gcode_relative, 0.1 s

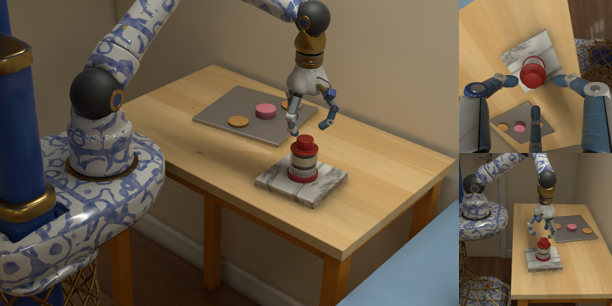R 404 -292 158, 0 0 -100, -62 78 0, 65, tips 0 -40 142, 36 20 142, -35 21 142. Base. Camera -833 -1160 983, 64 57 -52, 67 -74 2

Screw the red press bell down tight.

G91 G1 X-6.7 Y6.0 Z8.9 A0.1 B-0.2 C3.8 S65.5
M100 (thumb) 0.0 -1.9 0.7
